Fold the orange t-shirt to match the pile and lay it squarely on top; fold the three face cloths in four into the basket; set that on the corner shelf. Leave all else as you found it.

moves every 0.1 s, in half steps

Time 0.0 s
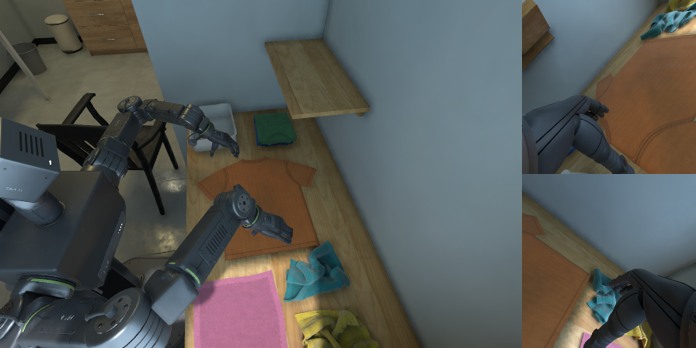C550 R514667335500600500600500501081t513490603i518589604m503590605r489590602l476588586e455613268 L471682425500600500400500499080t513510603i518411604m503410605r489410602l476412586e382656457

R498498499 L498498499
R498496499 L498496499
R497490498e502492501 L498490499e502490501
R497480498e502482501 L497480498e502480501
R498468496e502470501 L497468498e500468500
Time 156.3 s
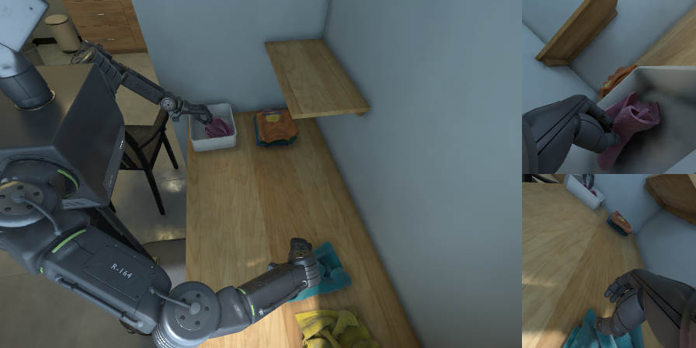C550 R532694328500600500515500599034t513516604i518563605m503563605r490563602l477564592e475617272 L444696491535593507409536480002t514470605i519454607m505456606r489462602l477460592e358610472

L509466501503500490500e487496493
L512468501503500490500e484506488
L514468500503500490500e487510488
L514470500501500491500e490508490
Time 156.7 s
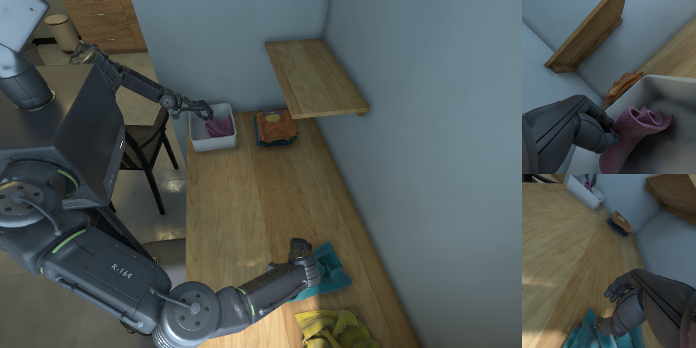C550 R532694328500600500515500599034t513516604i518563605m503563605r490563602l477564592e475617272 L447691491540591508411541481002t514470604i519454607m505456606r489462602l477460592e356610470

L514474500501500491500e493508493
L510482500e495508494
hold
L503494500501500498500
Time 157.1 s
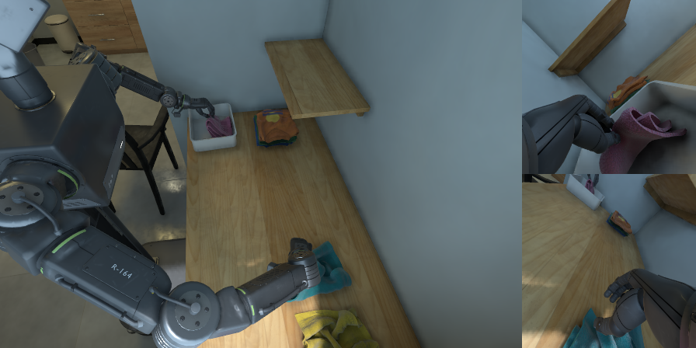C550 R532694328500600500515500599034t513516604i518563605m503563605r490563602l477564592e475617272 L449688491543590509412544481002t514469604i519454607m505456606r489462602l477460592e354611469

hold
L498498499
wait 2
L503496500499500502500
L515490503498502506500
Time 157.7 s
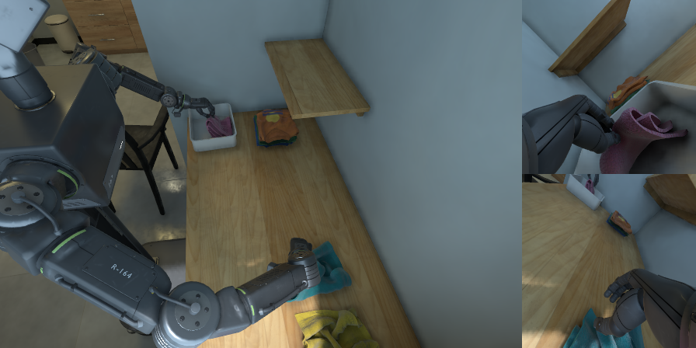C550 R532694328500600500515500599034t513516604i518563605m503563605r490563602l477564592e475617272 L449688492543590509412543481002t514469604i519454607m505456606r489462602l477460592e355611469

L528480503498504513500
L532474501497508518500
L527470497497510518500e502514497
L521466491497514518500e491552471
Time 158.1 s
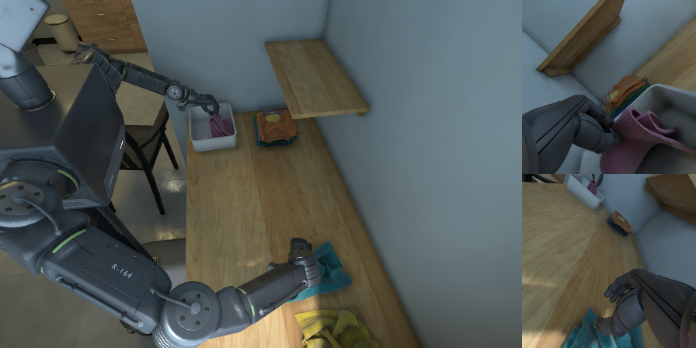C550 R533694328500600500515500599034t513516604i518563605m503563605r490563602l477564592e475617272 L454684492533594506407534484002t514470605i519454607m505456606r489462602l477460592e357611471

L518458481497520518500e485584452
L514450473496526519500e497584453
L505444469499530522500e510570465
L499442467499534522500e516552477
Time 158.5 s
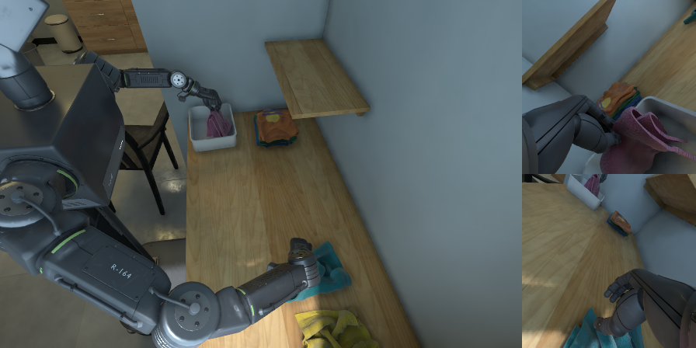C550 R532694328500600500515500599034t513516604i518563605m503563605r490563602l477564592e474617272 L456676488523597500403523499002t515470605i519454607m505457606r489462602l477460592e355625463

L493448468500532520500e518538486
L490460473501526516500e516526492
L491474481500518510500e511516498
L493486490
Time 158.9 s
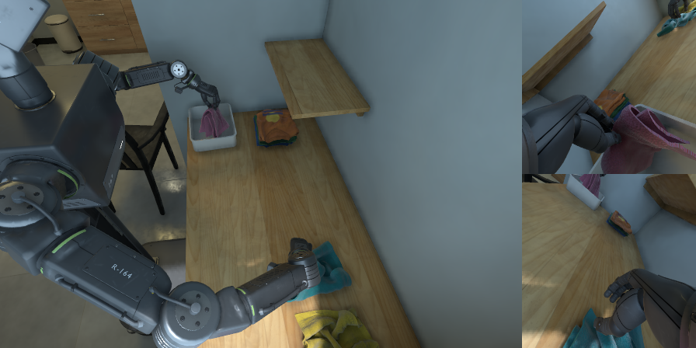C550 R532694328500600500515500599034t513516604i518563605m503563605r490563602l477564592e474617272 L455669484514599498402514513002t515470605i519454607m505457606r489462602l477460592e358630461

hold
hold
hold
hold
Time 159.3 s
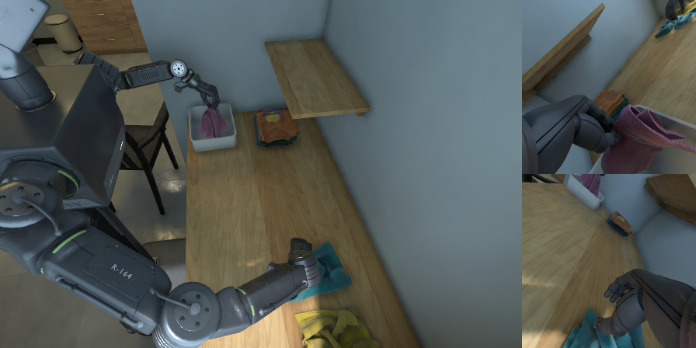C550 R532694328500600500515500599034t513516604i518563605m503563605r490563602l477564592e474617272 L455669483514599498402514514002t515470605i519454607m505457606r489462602l477460592e358630461

hold
hold
L500498497500502500500
L499498494502506501500
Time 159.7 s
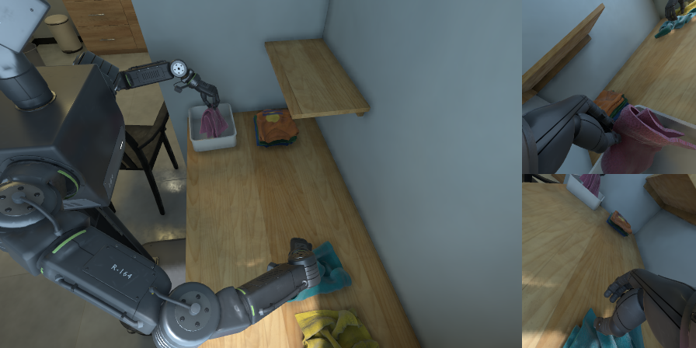C550 R532694328500600500515500599034t513516604i518563605m503563605r490563602l477564592e475617272 L455669483514599498402514515002t515470605i519454607m505457606r489462602l477460592e358630461

L500498490502508501500
L502498487500510503500
L502498484500514503500
L504498481500516503500
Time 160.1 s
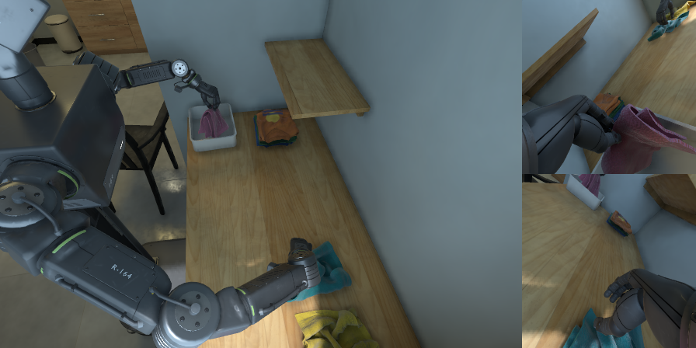C550 R532694328500600500515500599034t513516604i518563605m503563605r490563602l477564592e475617272 L455669482512599498403513520001t515470605i519454607m505457606r489462602l477460592e359630462

L505498479500518503500
L507498476500520503500
L511498471500522503500
L512498467500524503500
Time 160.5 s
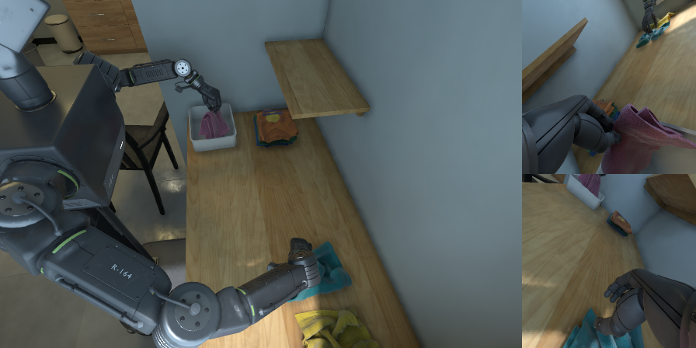C550 R532694328500600500515500599034t513516604i518563605m503563605r490563602l477564592e475617272 L457669477510599497406511533001t516470605i519454607m505458605r489462602l477460592e361629464

L515498462502528504500
L516498460502530504500
L519498457502530504500
L518500454501530506500
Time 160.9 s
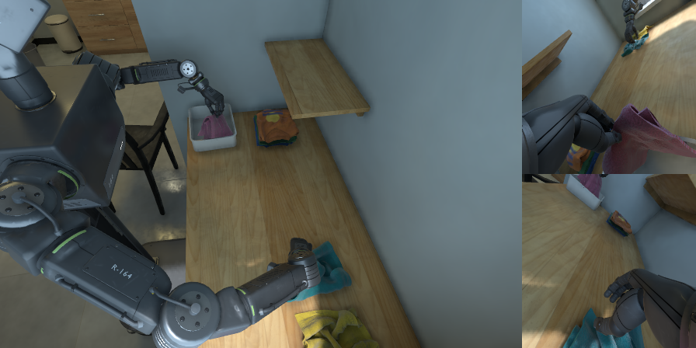C550 R533694328500600500515500599034t513516604i518563605m503563605r490563602l477564592e474617272 L460669470507600497413508549001t517470605i518454607m505458605r489462602l477460592e365627468

L522502449503530507500
L526506447504532505500
L530514445504532505500
L531520443504532505500
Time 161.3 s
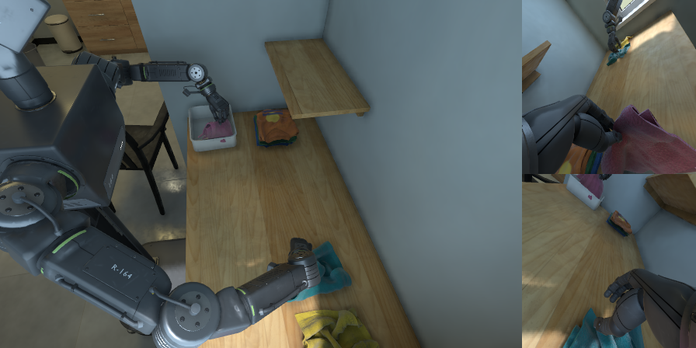C550 R532694328500600500515500599034t513516604i518563605m503563605r490563602l477564592e474617272 L465671461502600498424503565001t517470605i518454607m505459605r489462602l477460592e373624473

L532524444504530505500
L534524443505528503500
L535526441503524502500
L537526438503518502500
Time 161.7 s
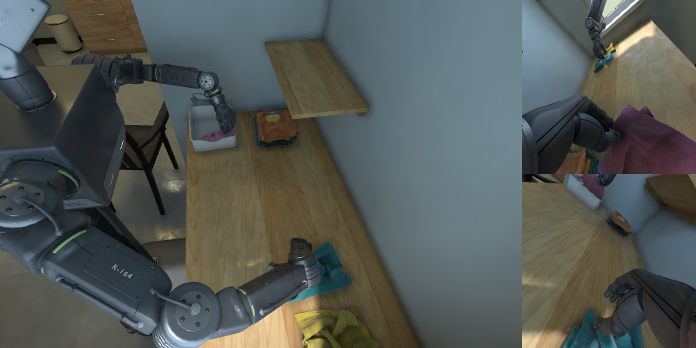C550 R533694328500600500515500599034t513516604i518563605m503563605r490563602l477564592e474617272 L471676451500600500436499577000t518469605i518454607m505459605r489462602l477460592e383623476

L539526435502514501500
L541528433502512501500
L542530434502510501500
L541532436503508502500
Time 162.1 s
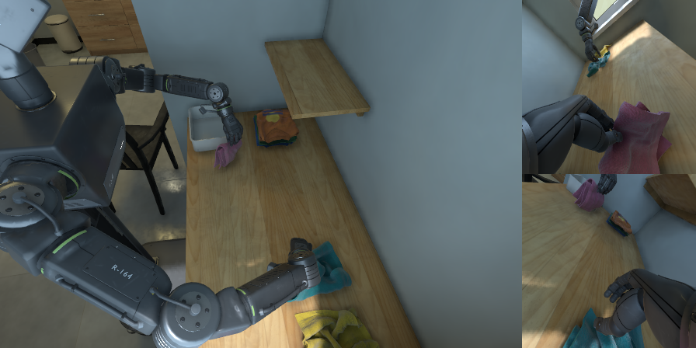C550 R533694328500600500515500599034t513516604i518563605m503563605r490563602l477564592e474617272 L478681440498600502441497581000t518469605i518454607m505459605r489462602l477460592e393631473

L543532437505506503500
L540534438507504505500
L540538440508502503500
L539540439508500503500
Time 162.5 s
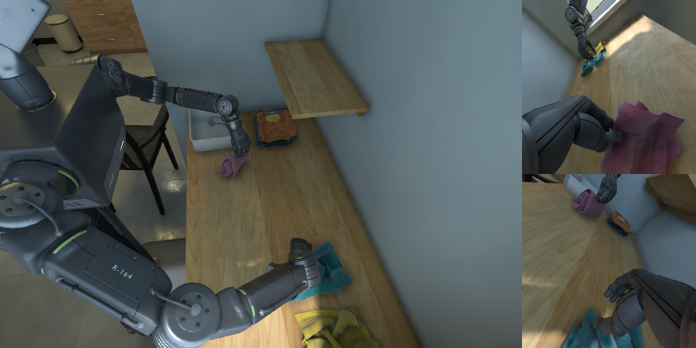C550 R533694328500600500515500599034t513516604i518563605m503563605r490563602l477564592e474617272 L485688429495600506443493582000t518469605i518454607m505459605r489462602l477460592e403639466

L539542439508500503500
L538542441509500504500
L539540442508500506500
L539538442508500506500
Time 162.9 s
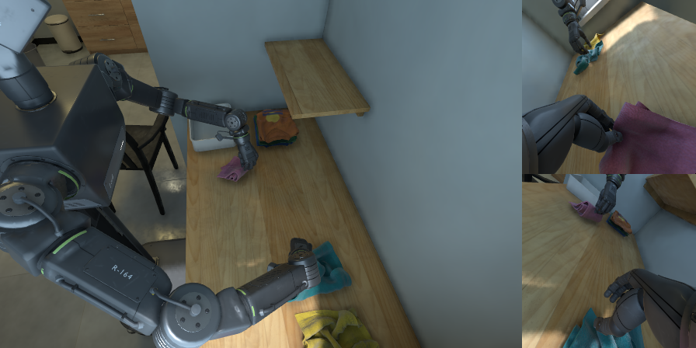C550 R533694328500600500515500599034t513516604i518563605m503563605r490563602l477564592e474617272 L492696419492599510444487582000t518469605i518454607m505459605r489462602l477460592e413646458

L538536444507500505500
L534534446508500503500
L532530449508500503500
L528522454508500503500
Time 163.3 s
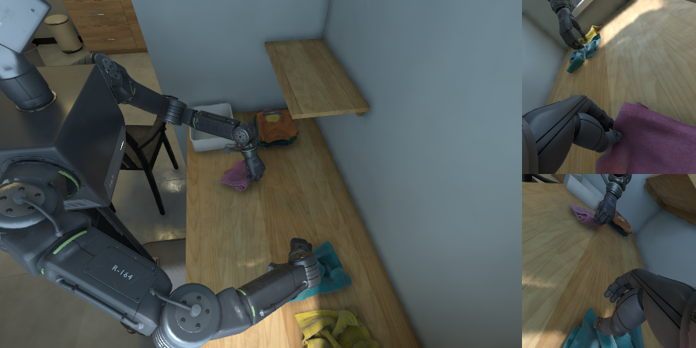C550 R533694328500600500515500599034t513516604i518563605m503563605r490563602l477564592e474617272 L499702410489598515444482581000t518469605i518454607m505459605r489462602l477460592e422649449

L526514460
L524508463504500501500
L520504468
L518502471
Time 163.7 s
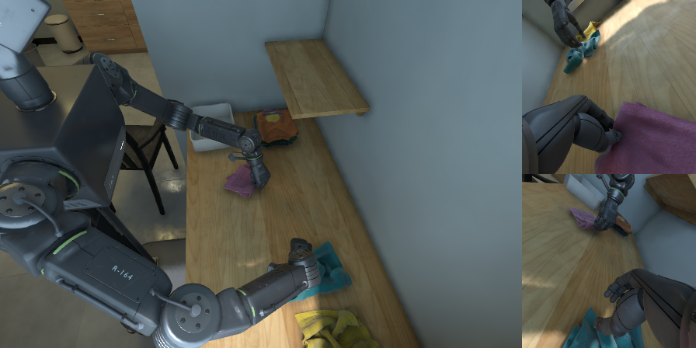C550 R533694328500600500515500599034t513516604i518563605m503563605r490563602l477564592e474617272 L503703403488598517444479580000t518469605i518454607m505459605r489462602l477460592e428650443

L515500476
L512500484
L505498489
hold
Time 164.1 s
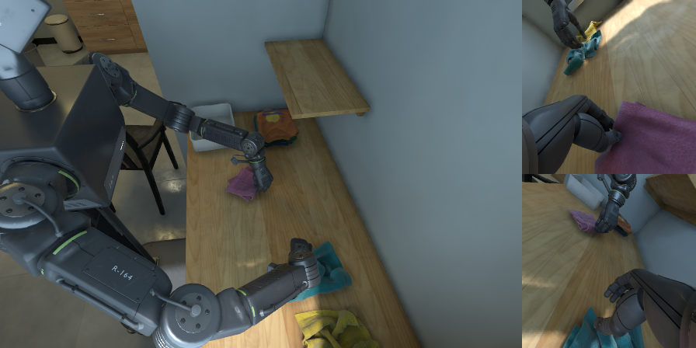C550 R533694328500600500515500599034t513516604i518563605m503563605r490563602l477564592e474617272 L505704401488598517444479580000t518469605i518454607m505459605r489462602l477460592e430650440

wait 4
L499500502
hold
hold
hold
L496496502498498499500
L493492503498496499500
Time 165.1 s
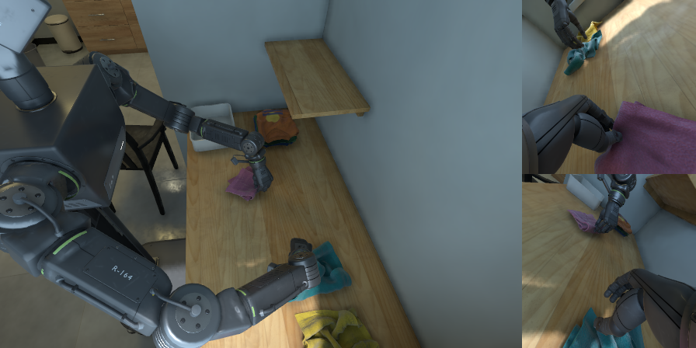C550 R533694328500600500515500599034t513516604i518563605m503563605r490563602l477564592e474617272 L505704401489598517444479580000t518469605i518454607m505459605r489462602l477460592e430650440

L492488504498492499500
L492484504497490498500
L492480504495488497500
L490476503495488497500
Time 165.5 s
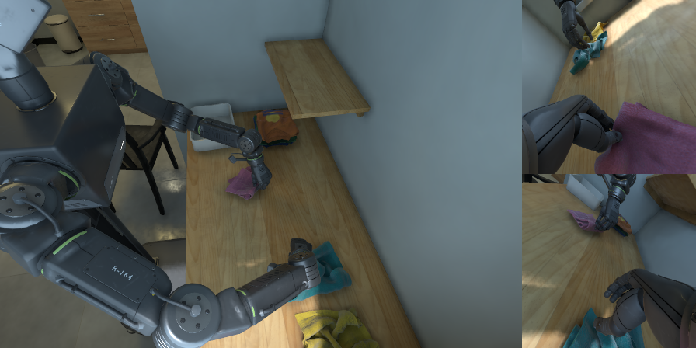C550 R533694328500600500515500599034t513516604i518563605m503563605r490563602l477564592e474617272 L504701401489598515440482578000t518469605i518454607m505459605r489462602l477460592e428651442

L489474505495486497500
L488470506495484494500
L488466506495480494500
L489464505492480494500
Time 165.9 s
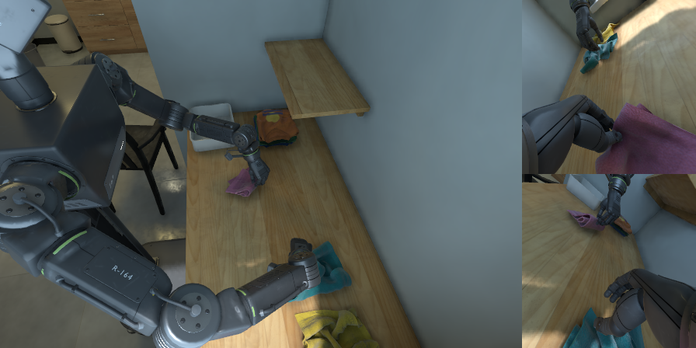C550 R533694328500600500515500599034t513516604i518563605m503563605r490563602l477564592e474617272 L502696402491599510431487571000t517469605i518454607m505459605r489462602l477460592e424651445

L489460505492478494500
L490456503493478493500
L492454504493478493500
L493456503496480492500
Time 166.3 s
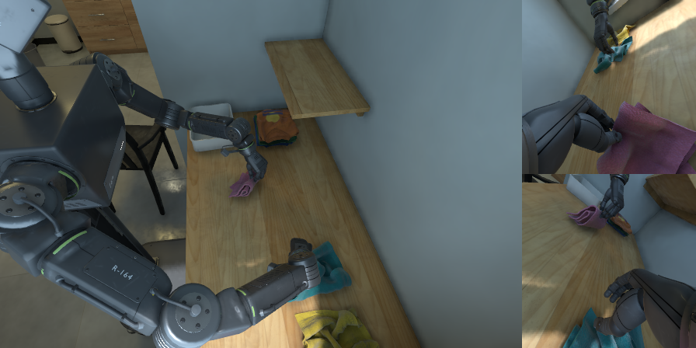C550 R533694328500600500515500599034t513516604i518563605m503563605r490563602l477564592e474617272 L501688403495600504421493562000t517469605i519454607m505459605r489462602l477460592e419652447

L500468500496484495500
L508484496498486496500
L528500485498490499500
L545512478500492500500
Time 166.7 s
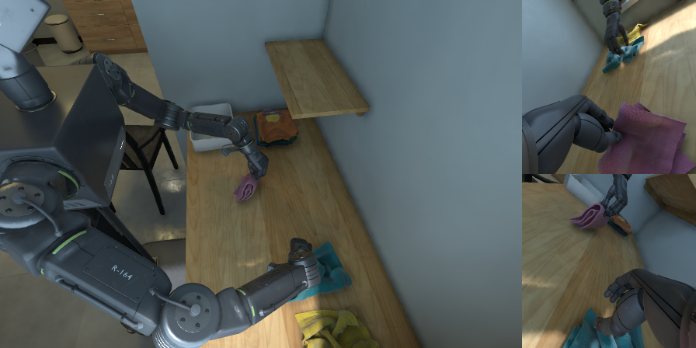C550 R532694328500600500515500599034t513516604i518563605m503563605r490563602l477564592e474617272 L504686401496600502417496555000t517469605i519454607m505459605r489462602l477460592e419652446

L556518474500494503500
L556522474503496502500
L551526477504498505500
L545532478504500505500
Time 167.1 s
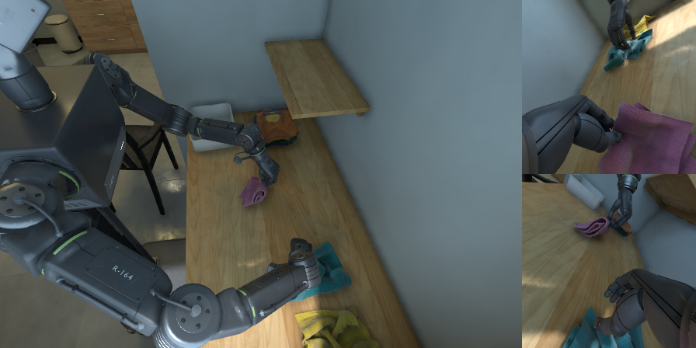C550 R533694328500600500515500599034t513516604i518563605m503563605r490563602l477564592e474617272 L514690397493600504416492553000t517469605i519454607m505459605r489462602l477460592e428652438

L541536480504500505500
L540540479504500505500
L537540480505500506500
L536536481505500506500
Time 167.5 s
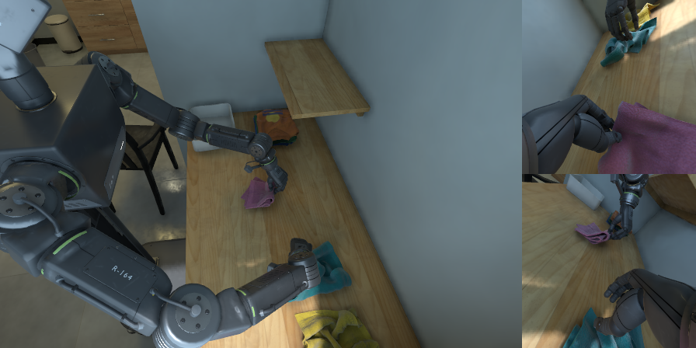C550 R533694328500600500515500599034t513516604i518563605m503563605r490563602l477564592e474617272 L521698393489599506416487553000t517469605i519454607m505459605r489462602l477460592e436651431

L534528483
L532522486503498502500
L528518488503498502500
L523514489502500504500
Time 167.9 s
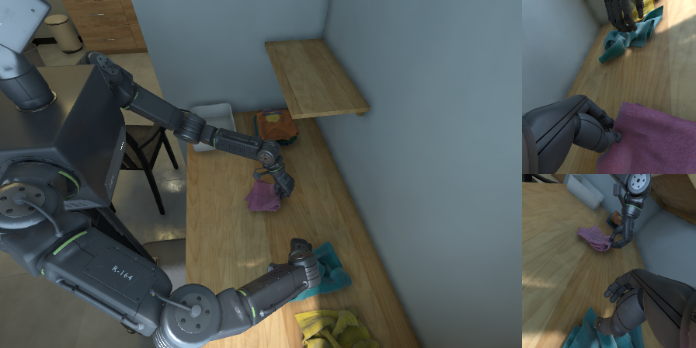C550 R533694328500600500515500599034t513516604i518563605m503563605r490563602l477564592e474617272 L527702391486599508416484553000t517469605i519454607m505459605r489462602l477460592e443648425

L517510490
L512508494502500501500
hold
L503500500
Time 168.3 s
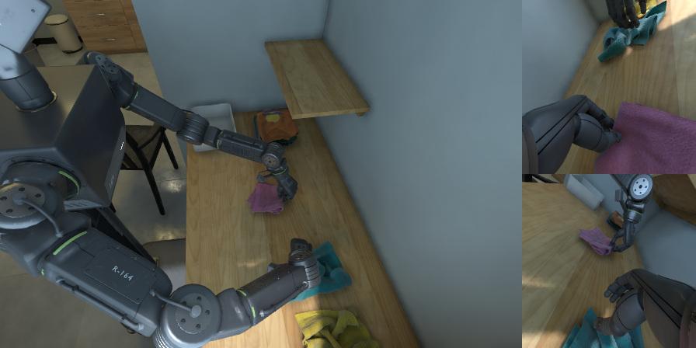C550 R533694328500600500515500599034t513516604i518563605m503563605r490563602l477564592e474617272 L529703389485599509417483553000t517469605i519454607m505459605r489462602l477460592e446646422

hold
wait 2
Lt500469483i497521490m500506496r500498501l499498500
Lt498487494i499506497m499494500r499490501l498492501
Lt496509499i499487499m499484500r499479501l498477501
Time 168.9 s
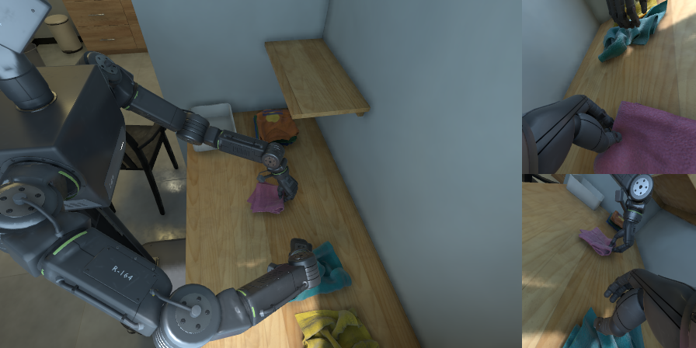C550 R533694328500600500515500599034t513516604i518563605m503563605r490563602l477564592e474617272 L529703389486599509417483553003t517469604i519452607m504455605r489456603l476455593e447646421

L497500500t496518500i499482499m499481501r500479500l500475499
Lt496521500i499482498m499484500
Lt498513500i500490499m499488500r501492499
Lt499504500i500497500m500494500r501495499
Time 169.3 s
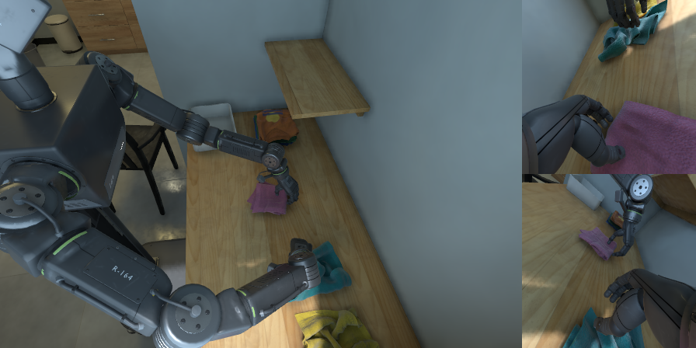C550 R533694328500600500515500599034t513516604i518563605m503563605r490563602l477564592e474617272 L529704389486599509417483553041t512488604i518434605m503435605r489437602l476433591e447646421

hold
Lr500498500
hold
Lt500499500
hold
L500498500
L502500501
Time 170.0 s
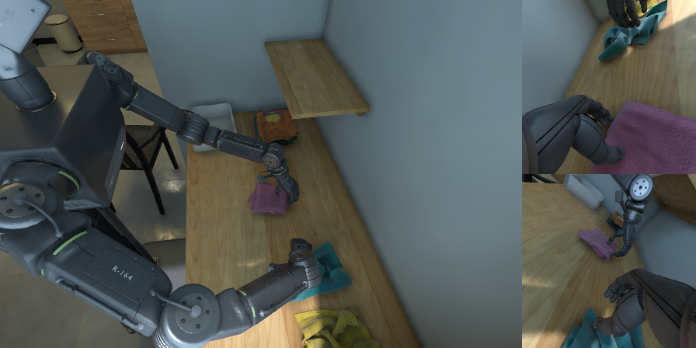C550 R533694328500600500515500599034t513516604i518563605m503563605r490563602l477564592e474617272 L529704389485599509417483552040t512487604i518434606m504434605r489434602l476432591e447646421

L506500499
L508500499498498496500
L514498498496496492500
L518498496494494491500
